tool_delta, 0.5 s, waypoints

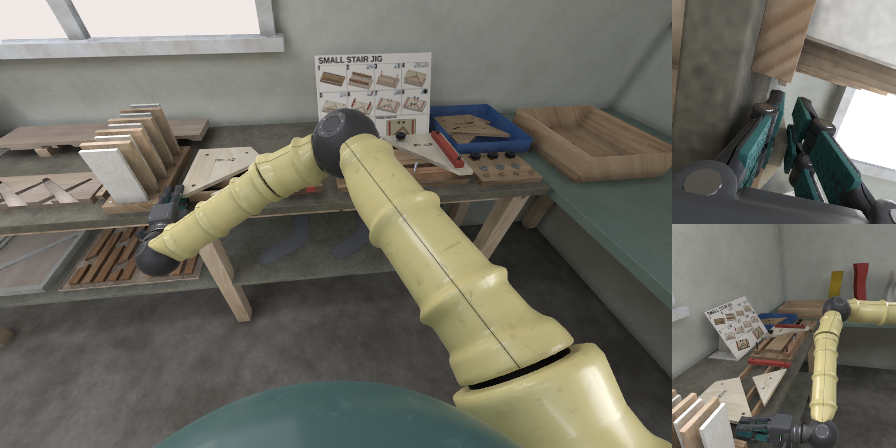R -452 472 592, -25 0 97, 0 -100 0, 12. Base. Head -2 45. Camera 494, 0 71 71, 100 0 0

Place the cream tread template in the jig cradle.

R481541498499500500495 B500500500
